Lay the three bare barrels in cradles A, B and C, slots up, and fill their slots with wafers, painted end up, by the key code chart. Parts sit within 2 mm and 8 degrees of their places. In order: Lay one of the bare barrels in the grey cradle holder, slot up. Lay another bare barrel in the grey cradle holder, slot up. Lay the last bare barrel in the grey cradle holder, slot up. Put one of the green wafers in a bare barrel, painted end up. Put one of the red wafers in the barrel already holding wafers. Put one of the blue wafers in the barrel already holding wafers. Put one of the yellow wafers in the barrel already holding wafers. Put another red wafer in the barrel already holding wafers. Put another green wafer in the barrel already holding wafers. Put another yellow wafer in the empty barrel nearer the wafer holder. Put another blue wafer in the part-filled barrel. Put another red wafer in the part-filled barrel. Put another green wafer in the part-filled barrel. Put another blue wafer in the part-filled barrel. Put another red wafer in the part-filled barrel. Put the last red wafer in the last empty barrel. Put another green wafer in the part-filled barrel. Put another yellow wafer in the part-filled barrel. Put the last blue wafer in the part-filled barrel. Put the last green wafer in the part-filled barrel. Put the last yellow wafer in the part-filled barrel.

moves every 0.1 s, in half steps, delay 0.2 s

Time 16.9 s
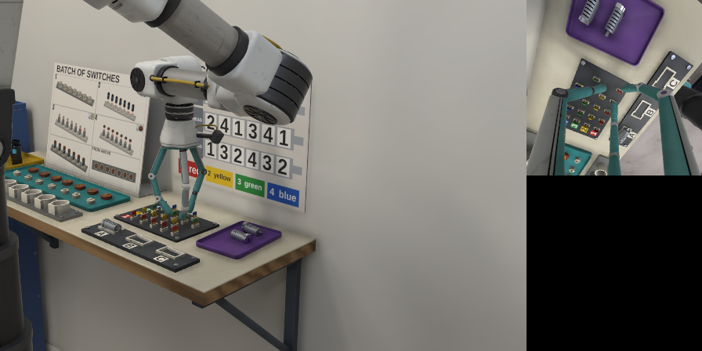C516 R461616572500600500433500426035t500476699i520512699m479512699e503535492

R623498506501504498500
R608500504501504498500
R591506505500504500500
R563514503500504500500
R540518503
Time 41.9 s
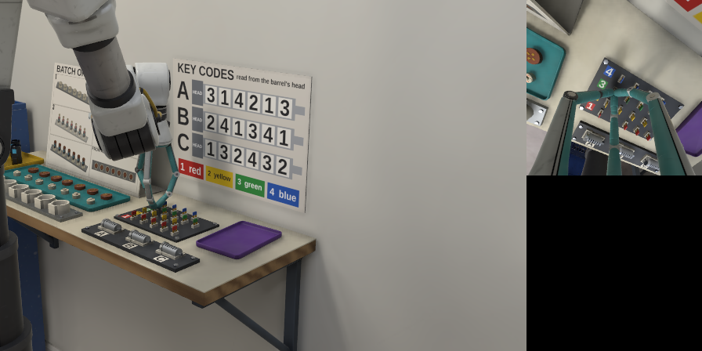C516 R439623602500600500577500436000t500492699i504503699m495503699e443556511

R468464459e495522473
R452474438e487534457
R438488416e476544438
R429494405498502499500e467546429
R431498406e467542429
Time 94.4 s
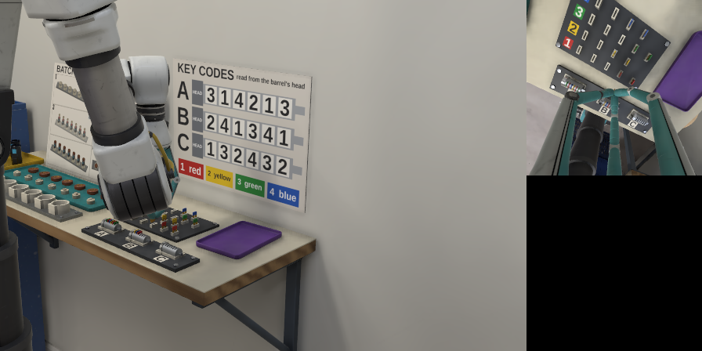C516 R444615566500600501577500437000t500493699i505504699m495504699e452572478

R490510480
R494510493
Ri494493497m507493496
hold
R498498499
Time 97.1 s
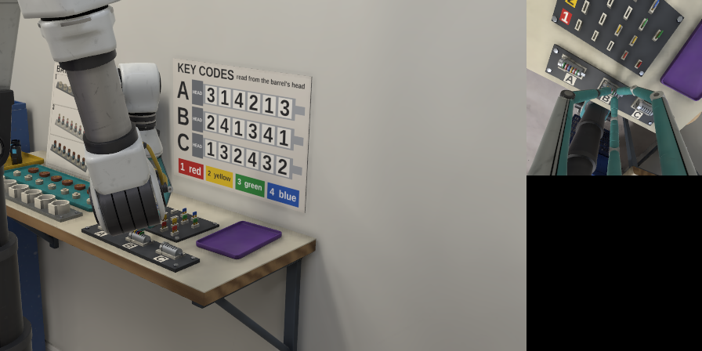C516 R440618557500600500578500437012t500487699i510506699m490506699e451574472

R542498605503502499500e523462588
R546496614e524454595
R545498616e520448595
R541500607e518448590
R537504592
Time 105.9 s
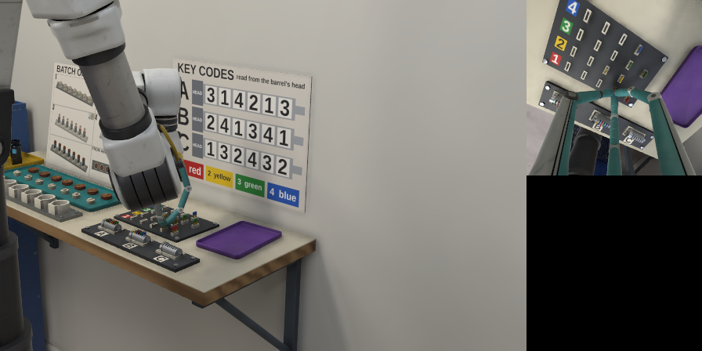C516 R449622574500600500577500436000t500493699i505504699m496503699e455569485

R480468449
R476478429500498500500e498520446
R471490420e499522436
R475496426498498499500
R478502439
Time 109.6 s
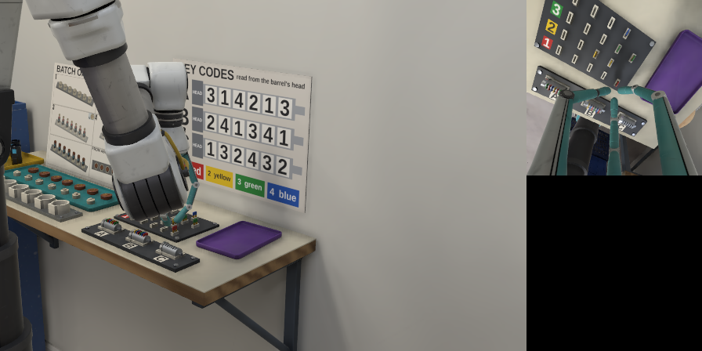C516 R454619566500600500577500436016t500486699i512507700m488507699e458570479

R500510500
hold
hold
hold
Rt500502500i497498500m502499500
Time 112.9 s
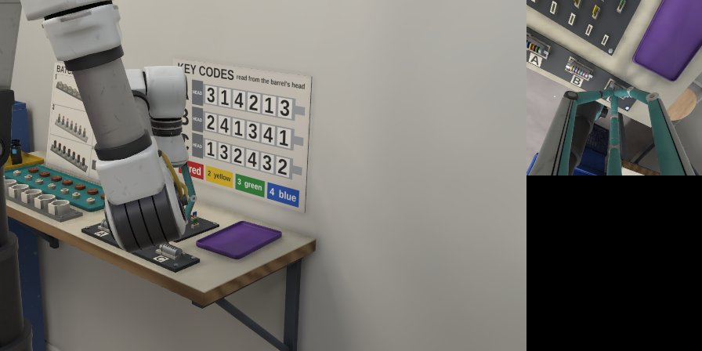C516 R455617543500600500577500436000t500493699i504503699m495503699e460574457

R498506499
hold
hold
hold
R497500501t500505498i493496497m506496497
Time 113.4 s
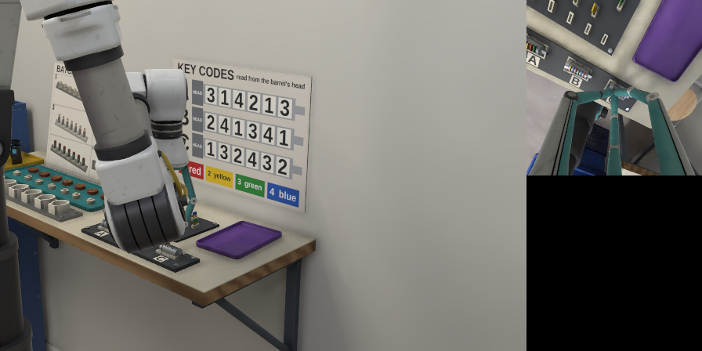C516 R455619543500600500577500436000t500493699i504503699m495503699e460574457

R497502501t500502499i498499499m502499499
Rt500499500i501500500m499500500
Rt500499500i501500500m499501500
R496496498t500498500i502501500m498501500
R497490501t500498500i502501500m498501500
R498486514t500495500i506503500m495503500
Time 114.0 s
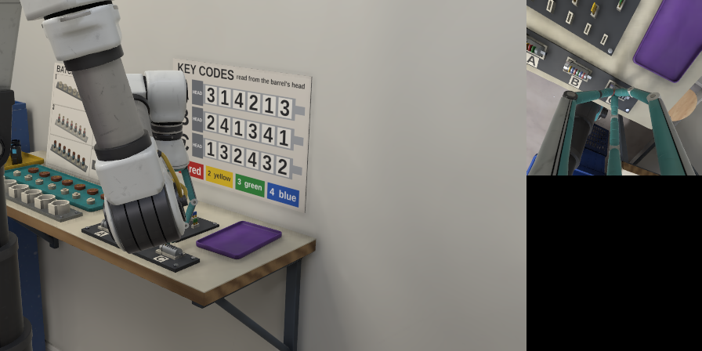C516 R455619543500600500577500436003t500491699i506504700m494504699e460574457

R501484531m495502500
R502488554i504502500
R503492574
R505496595i501500500e507482585
R507496609e508476596
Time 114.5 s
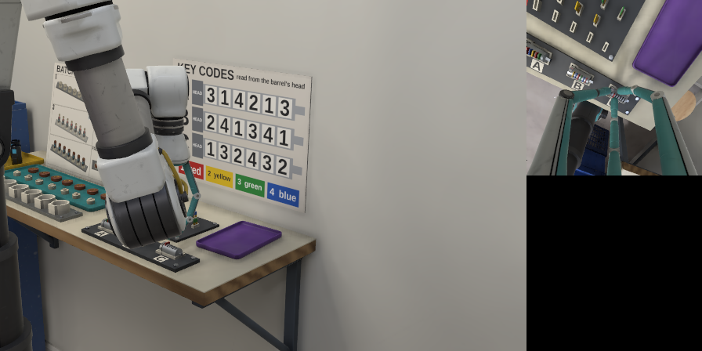C516 R456617547500600500577500436015t500486699i512507700m488507699e459574462

R507498618e507468603
R506498620e503466603
R506500611e501464593
R505504597e501466580
R505516571e500474553
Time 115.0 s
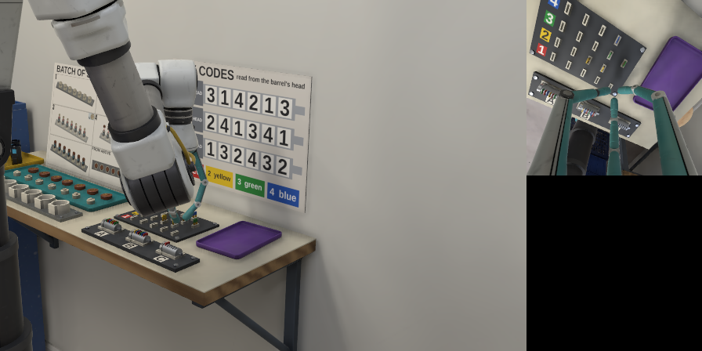C516 R457617568500600499577499436016t500486699i512507700m488507699e460568483

R501526545503498499500
R499528522
R498522508
hold
hold
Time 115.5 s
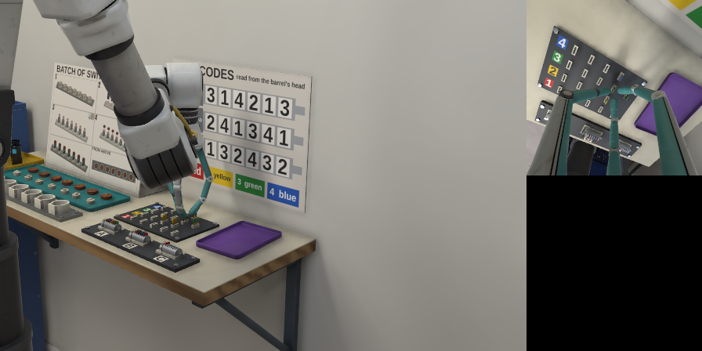C516 R459621585500600499577499436016t500486699i512507700m488507699e460563496

hold
hold
Rt500504500i495497500m504498500
hold
Rt500504500i495497500m504498500
Rt500504500i495497500m504497500
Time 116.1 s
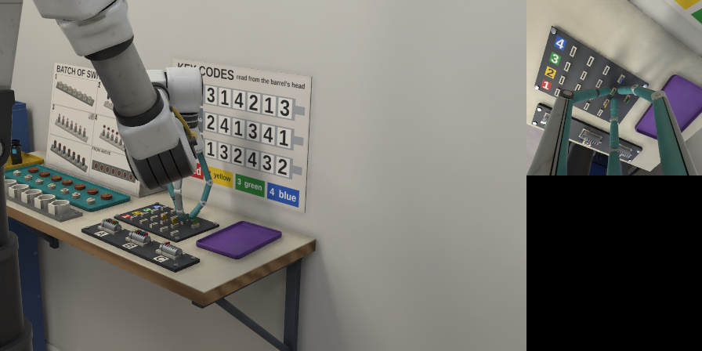C516 R459623586500600500577500436015t500486699i512507700m488507699e459563495

Rt500504500i495497500m504497500
Rt500504500m504497500
Rt500502499i497498498m503498498
Rt500506497i492495495m508495496
R498496499i491494495m508495496
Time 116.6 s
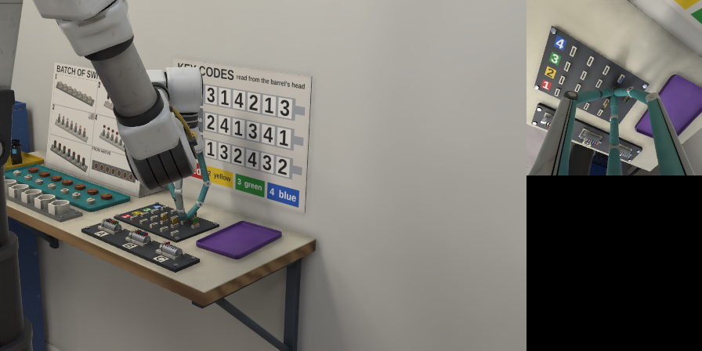C516 R459623586500600500577500436002t500492700i505503700m494504700e459563495

R498488499t500507498m508495497
R497476497t500506498
R497462488
R495460469
R493468439
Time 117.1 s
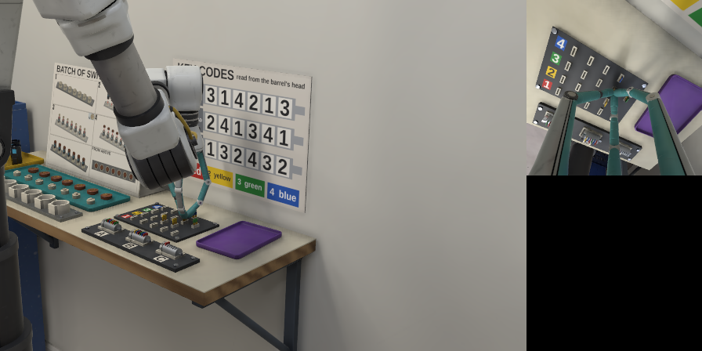C516 R459621585500600500577500436000t500492699i504503699m495503699e460563495

R492480413
R492490395500502500500e507534409
R492496384e509532400
R491498381e507528395
R491500386e502524400
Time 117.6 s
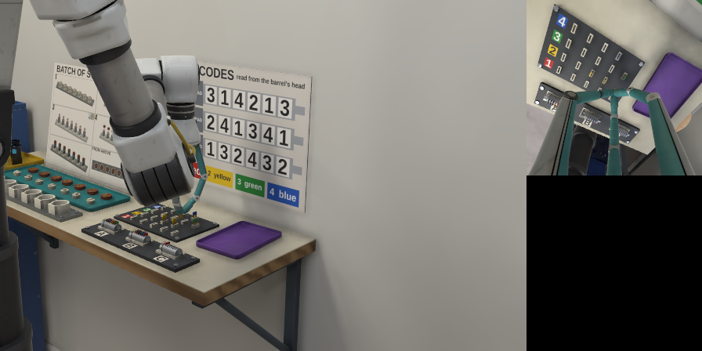C516 R458616572500600501577500436000t500492699i504503699m495503699e460568484

R491498396e501518408
R492500413
R493502430
R494506451
R495508473
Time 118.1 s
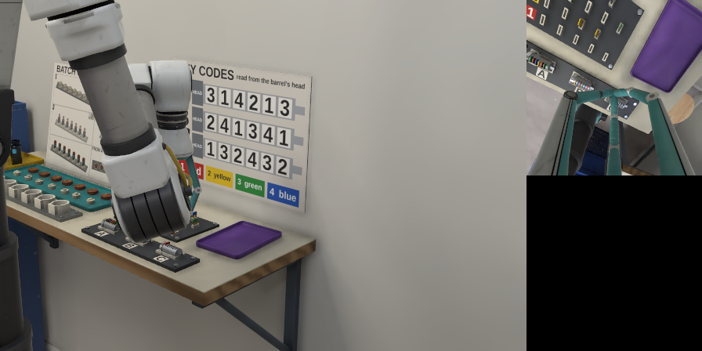C516 R457615549500600501577501436000t500492699i504503699m495503699e461573462

R497508488
hold
hold
hold
R497502501
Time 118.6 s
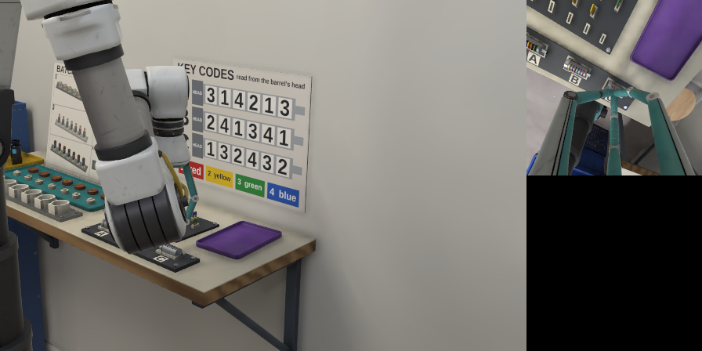C516 R456617542500600500577500436000t500492699i504503699m495503699e460574456

R497504501
R498506499
R498506499
hold
hold
hold
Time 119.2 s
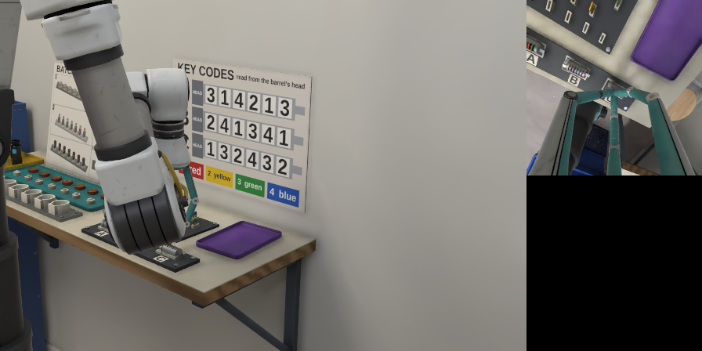C516 R456618542500600500577500436000t500492699i504503699m495503699e460574456

R498500499t500505499i494496498m506496498
R498502499t500502499i498499499m502499499
Rt500499500i501500500m499500500
Rt500499500i501501500m499501500
R496496500t500498500i502501500m498501500
R495492502t500498500m498501500
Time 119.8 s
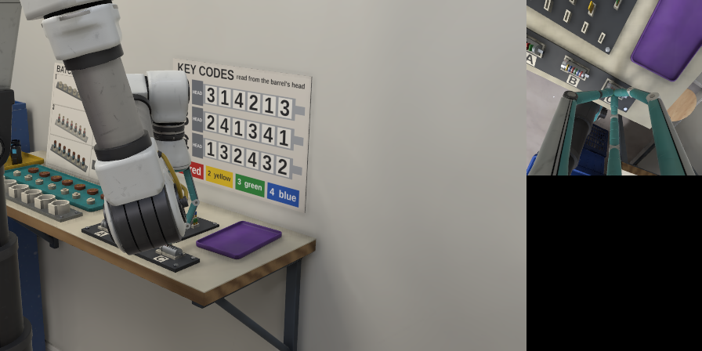C516 R456619542500600500577500436002t500491699i505504699m494504699e460574455

R493486515t500495500i506503500m495503500
R492484532t500496500
R487488556m496502500
R482492573i502501500e497492573
R476496595e494488590
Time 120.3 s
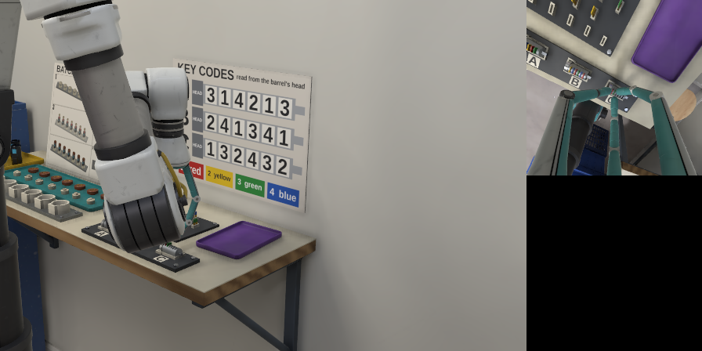C516 R456618544500600500577500436013t500486699i510506699m489507699e459574458

R474498609e490480601
R473498620e485474608
R472498622e483468607
R473500611e483468598
R475504596
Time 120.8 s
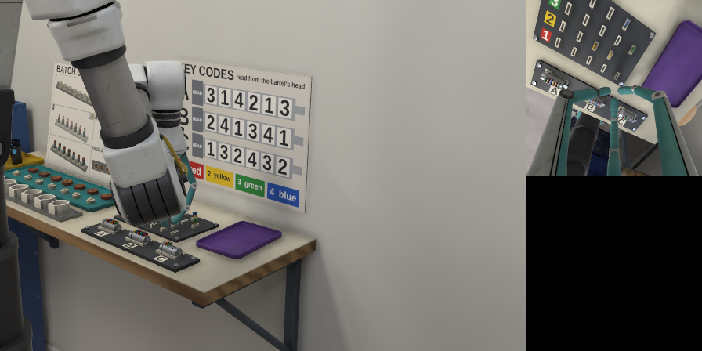C516 R452617564500600500577500436016t500486699i512507699m487508699e457571478

R482516571
R488526545
R494528522
R497522507
hold
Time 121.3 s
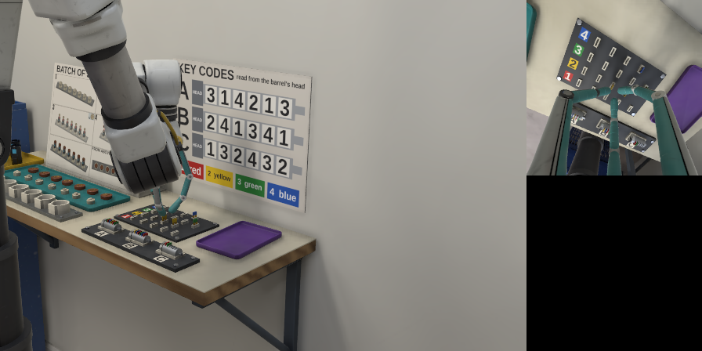C516 R447620584500600499577500436016t500486699i512507699m487508699e453565495

hold
R498500499
hold
hold
Rt500504500i496497500m504497500
hold
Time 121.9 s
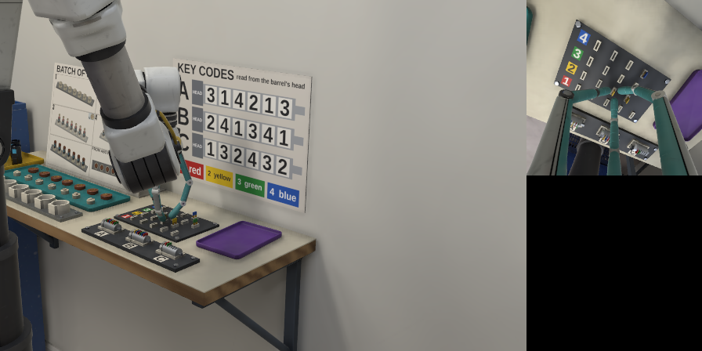C516 R447623585500600500577500436016t500486699i512507699m487508699e453565495

Rt500504500i496497500m504498500
Rt500504500i496498500m504498500
Rt500504500i496498500m504498500
Rt500504500i496498500m504497500
Rt500501500i499499500m501499500
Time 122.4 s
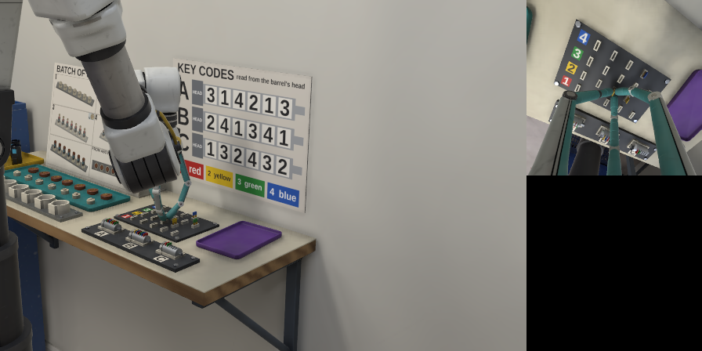C516 R447623585500600500577500436004t500491699i507504700m493504700e453565495

Rt500504498i494496497m506496497
Rt500507497i492494496m508494496
hold
R497494501t500507498i492495497m508495497
R497486501
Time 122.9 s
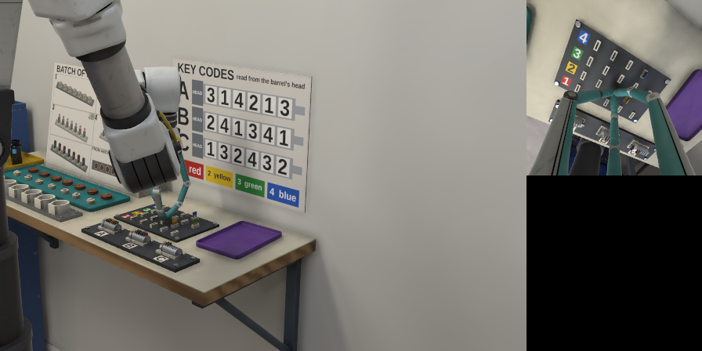C516 R447623585500600500577500436000t500492699i505503699m495503699e453565495

R498474495
R500462487
R505460465
R511468439i492495496e518518456
R516482413e524526430
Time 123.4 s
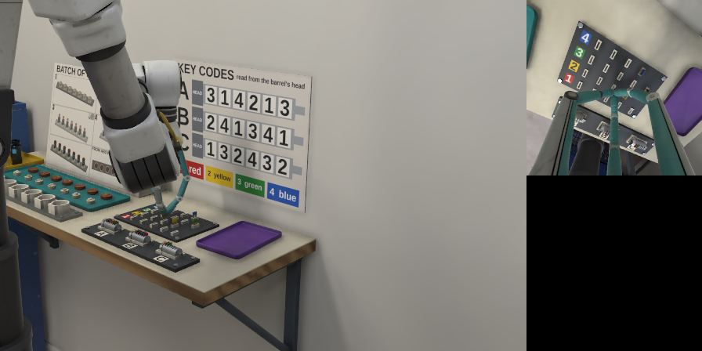C516 R448619584500600501577500436000t500493699i505503699m495503699e453565495

R523490394
R525496384
R525498379
R523500385
R520498395e520512405
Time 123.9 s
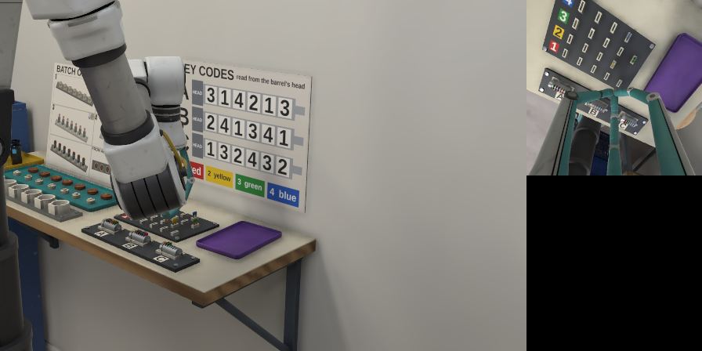C516 R452615567500600501577501436000t500493699i504503699m495503699e457571479

R516500413
R513502429
R509506451
R504510473
R501510489
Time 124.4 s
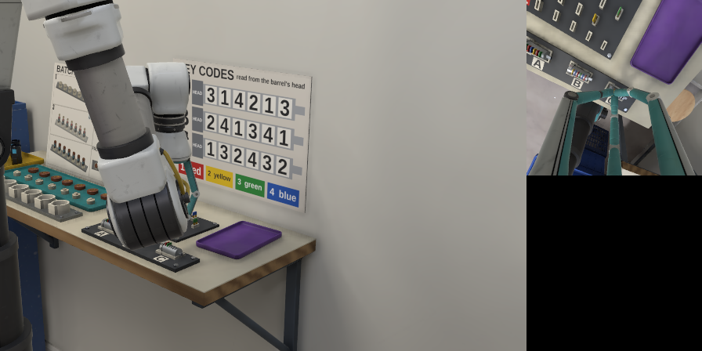C516 R456616545500600501577501436000t500493699i504503699m495503699e460574459

hold
hold
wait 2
R498500499
R498504499
R496506498
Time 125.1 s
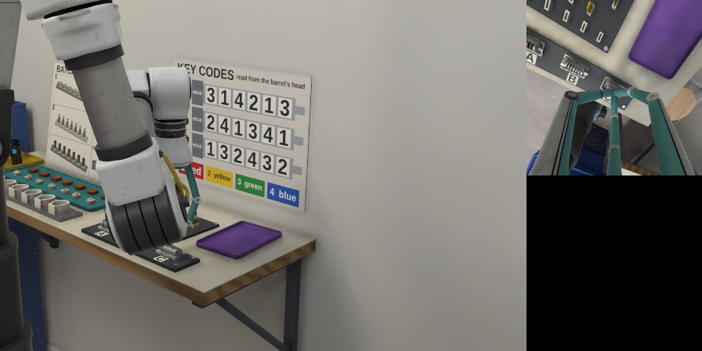C516 R457617541500600500577500436000t500493699i504503699m495503699e460574455

R496506498
hold
hold
hold
R497500501t500505498i494496497m506496497
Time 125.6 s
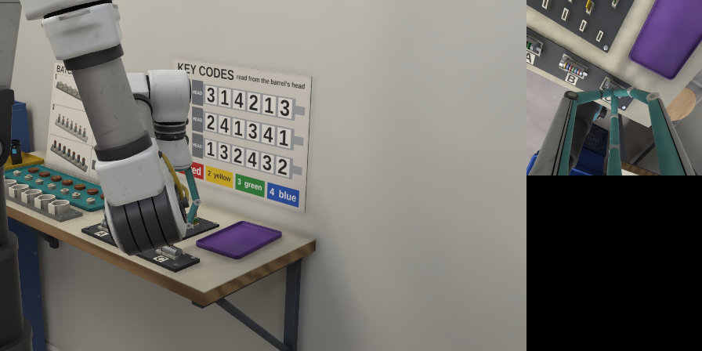C516 R457619541500600500577500436000t500493699i504503699m495503699e460574455

R497502501t500502499i498499499m502499499
Rt500499500i501500500m499500500
Rt500499500i501501500m499501500
R498496499t500498500i502501500m498501500
R497492501t500498500i502501500m498501500
R499486513t500495500i505503500m494503500
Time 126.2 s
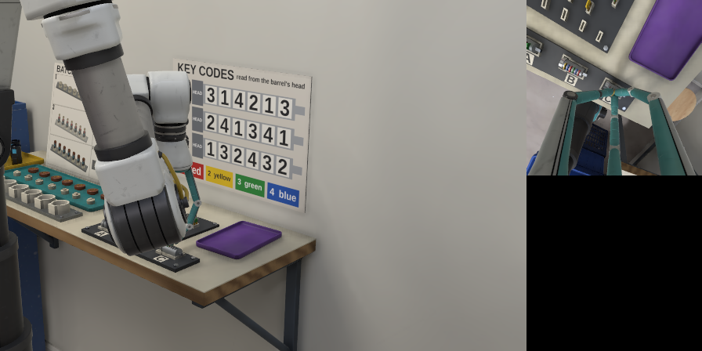C516 R457619541500600500577500436003t500491699i506504699m494505699e460574455

R500484529i505502500
R505486551
R507492570e511490567
R509496590i501500500e512484583
R511498604e511478595
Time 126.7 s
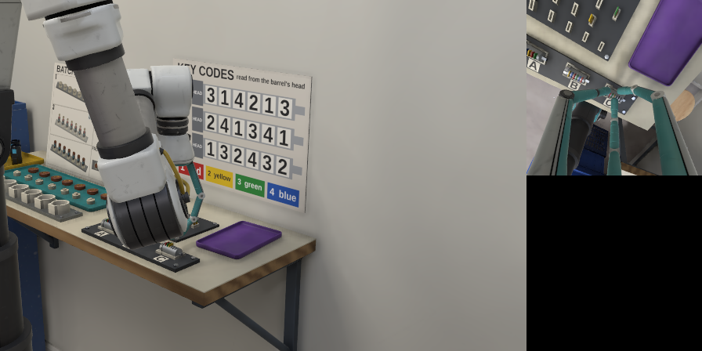C516 R458617547500600500577500436015t500486699i512507699m488508699e460574459

R511498613e506474602
R512498616e506468602
R510496615
R511496613
R511500604
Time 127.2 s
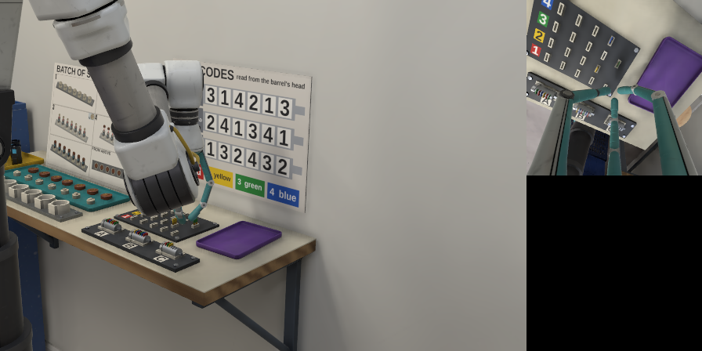C516 R461617570500600499577500436016t500486699i512507699m488508699e462569480

R509506590
R507518565
R503526541
R500528520
R498520508
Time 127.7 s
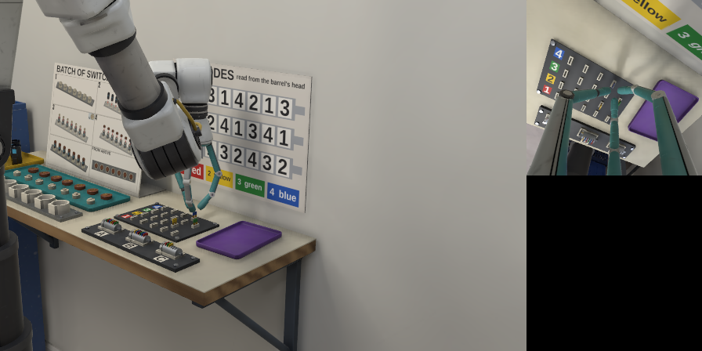C516 R463618589500600499577500436016t500486699i512507699m488508699e461560499

R499512502
R498504499
hold
hold
Rt500502500i498499500m502498500
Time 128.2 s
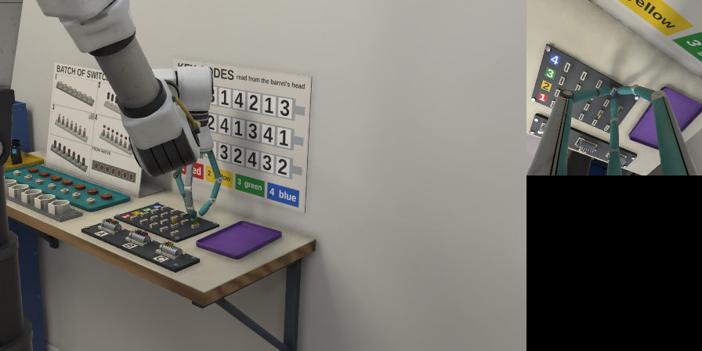C516 R464623592500600500577500436016t500486699i512507699m488508699e460560501

Rt500504500i496498500m504497500
Rt500504500
Rt500504500i496498500m504497500
Rt500504500i496498500m504497500
Rt500504500i496498500m504498500
Rt500499500i496497500m501500500
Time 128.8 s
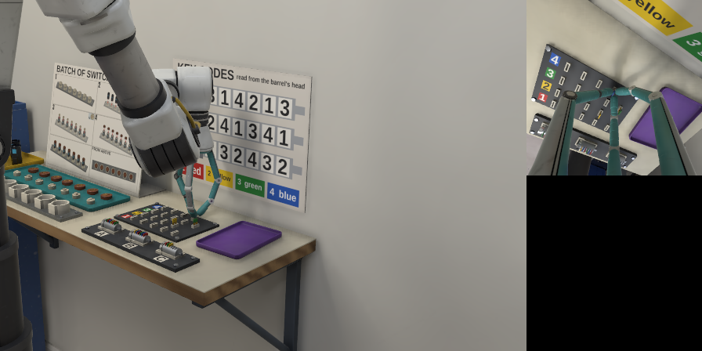C516 R464623592500600500577500436005t500491699i508504699m492504700e460560500

Rt500503498i497497498m504497498
Rt500508497i493495496m509494496
Ri493496496
Rt500506498
R496488498
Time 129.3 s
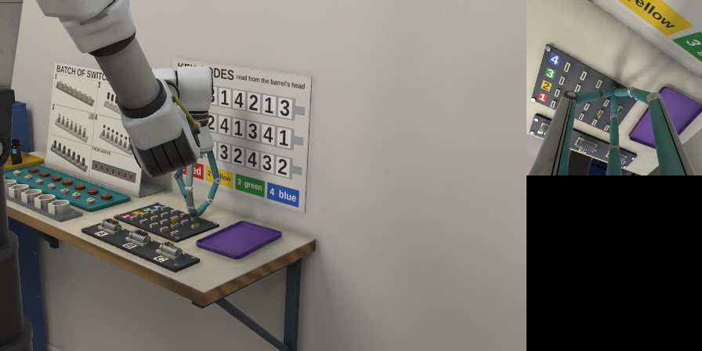C516 R464623592500600500577500436000t500492699i505503699m495503699e460560500

R497478497t500506498e510496502
R497464488
R496458471
R492464441
R488476413
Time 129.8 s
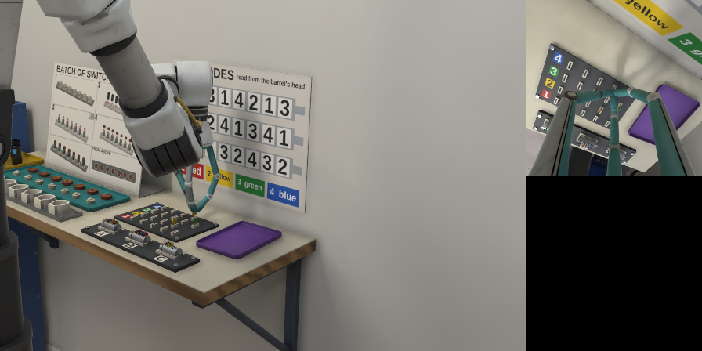C516 R464619591500600500577500436000t500493699i505503699m495503699e461560500

R485490385e506544406
R485496372e507544391
R484498363e506540384
R484498363
R484498373
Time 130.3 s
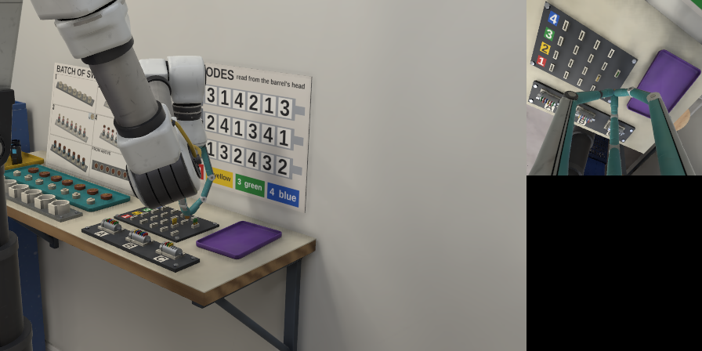C516 R461616570500600501577501436000t500493699i505503699m495503699e462568484

R486500388
R487502410
R491504430e504506435
R492508456
R495510478
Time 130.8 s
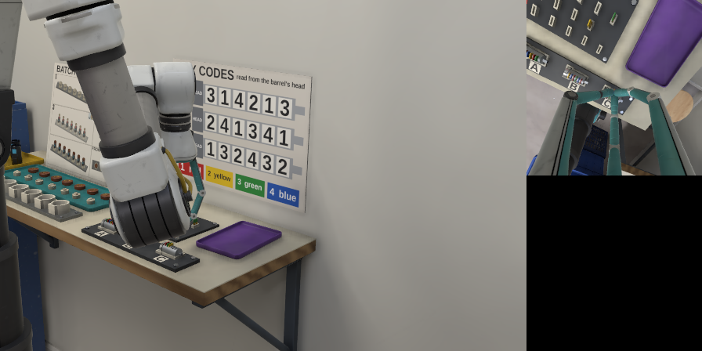C516 R459616546500600501577501436000t500493699i505503699m495503699e461574460

R496508494
R496504498
hold
hold
hold
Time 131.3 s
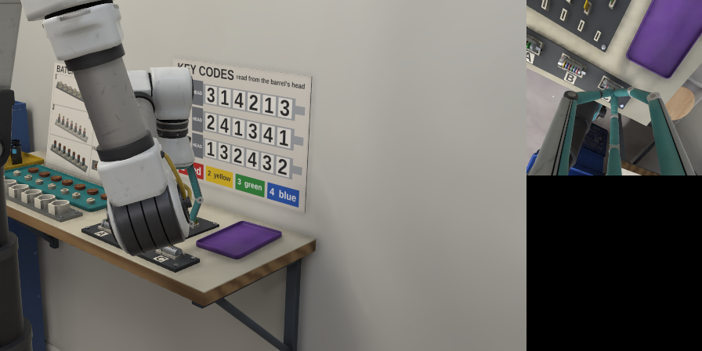C516 R458617540500600500577500436000t500493699i505503699m495503699e461574454

R498502499
R498504499
R498506499
R498506499
hold
hold
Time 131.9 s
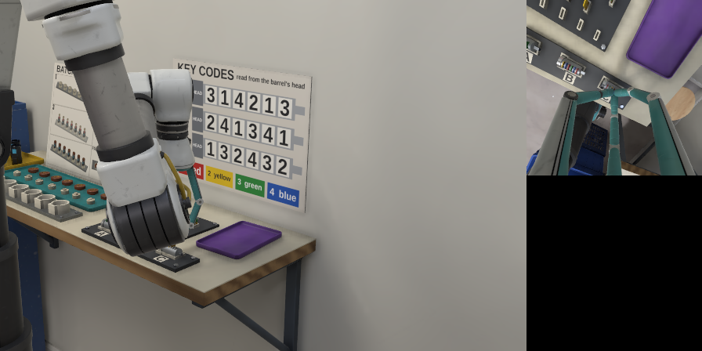C516 R458618540500600500577500436000t500493699i505503699m495503699e461574454

hold
R498500499t500504499i495497498m506496498
Rt500501499i498499499m502499499
Rt500499500i501500500m499500500
Rt500499500i501501500m499501500
R497496501t500498500i502501500m498501500
R497492503t500498500i502501500m498501500
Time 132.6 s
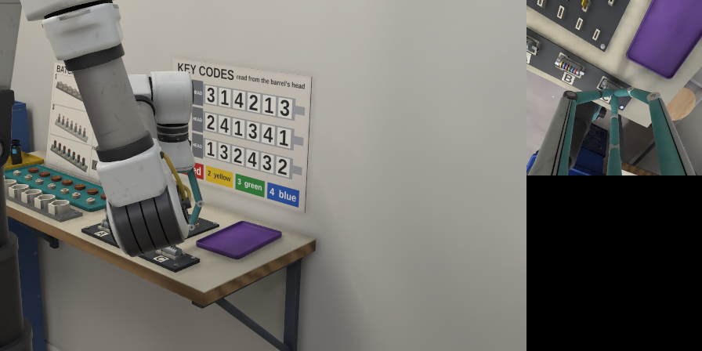C516 R459619540500600500577500436002t500491699i505504699m495504699e461574454

R498486514t500495500i505502500m494503500
R502484529t500497500i505502500
R508488550t500498500
R510492569t500499500
R512496587e510484582
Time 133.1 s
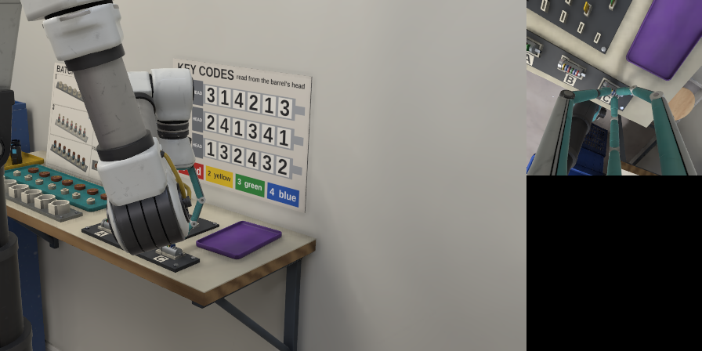C516 R459618542500600500577500436013t500486699i511506699m489507699e461574456

R514496603e513478594
R517496611
R516498613
R516502604
R513506590
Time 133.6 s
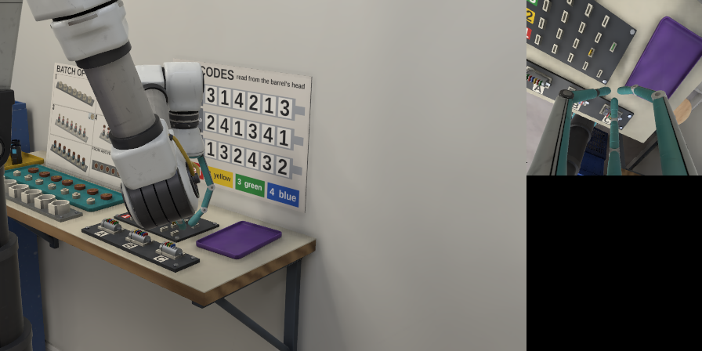C516 R462617559500600500577500436016t500486699i512507699m488508700e463571474

R510518564
R505526542
R501528518
R498520508
Re508498497
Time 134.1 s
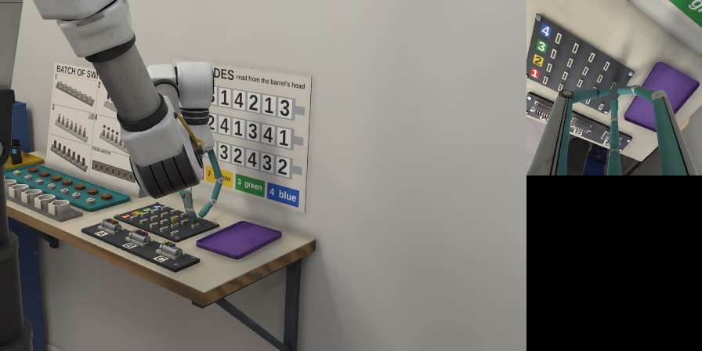C516 R465620579500600499577500436016t500486699i512507699m488508700e462565490

R498504499
hold
R496498498500498500500
hold
hold
